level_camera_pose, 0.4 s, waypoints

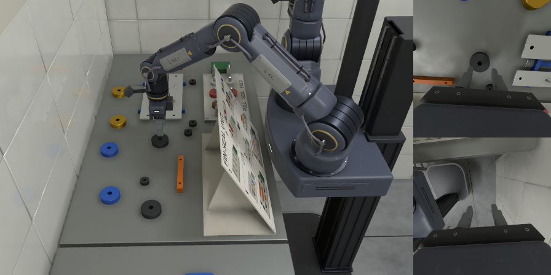R 335 716 1430, 0 100 0, -2 0 100, 43. L -146 837 1025, 1 100 0, 0 0 100, 43. Base. Camera 1759, 0 65 76, 100 0 0
R584679607500600500498500600043 L463709506501600500500500600043 B500500500

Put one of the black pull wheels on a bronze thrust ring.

L462710504500600500497500600043
